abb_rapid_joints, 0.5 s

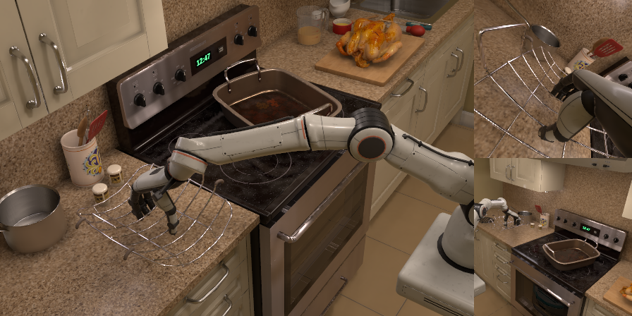R joints -35 50 52 -41 56 32, 778 434 87, 1 2 -100, 100 2 1, 89, tips 21 9 177, 30 120 178, 5 119 178, -18 118 172, -39 117 155. Torso joints 531. Camera -126 1177 1126, 51 -62 -59, -80 -60 -5
MoveAbsJ [-34.8,50.3,51.8,-40.8,55.8,31.6], vmax, fine, tool0;
g_MoveTo 88.8;
Set_thumb [21.2,9.0,176.6];
Set_index [30.1,119.6,177.9];
Set_middle [5.3,118.7,177.7];
Set_ring [-17.8,117.7,172.4];
Set_little [-39.2,117.2,154.6];
Set_torso [530.7];

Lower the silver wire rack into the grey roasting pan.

MoveAbsJ [-34.1,46.4,53.6,-40.1,57.8,28.9], vmax, fine, tool0;
g_MoveTo 73.8;
Set_thumb [20.8,34.4,175.4];
Set_index [29.9,106.2,176.9];
Set_middle [5.5,111.5,176.7];
Set_ring [-17.7,114.0,171.9];
Set_little [-39.0,116.8,154.7];
